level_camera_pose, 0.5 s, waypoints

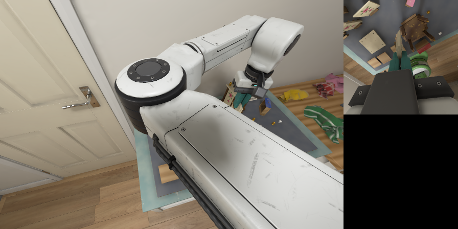R 248 369 330, 0 100 -1, 99 0 -12, 7. Base. Camera 680, 0 80 60, 100 0 0
R562592332500600499599500488007 B500500500

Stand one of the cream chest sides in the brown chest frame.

R589594329500600500597500525000
